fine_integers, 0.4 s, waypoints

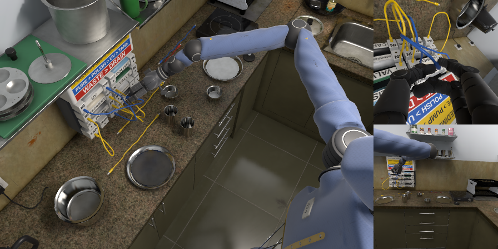R 928 -415 376, 70 43 -56, -9 84 53, 0, tips 0 -10 170, 15 13 178, -15 -25 119. Base. Camera 414 370 1502, 17 -53 -83, -95 -30 0
92786,-41523,37557,1697,22529,6949,0,0,-1023,16974,1517,1312,17815,-1517,-2503,11914,0,0,0

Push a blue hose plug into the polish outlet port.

93659,-44716,36218,6426,21654,10863,0,0,-170,16587,1517,-417,17030,-1517,-2476,11913,-8,30,1
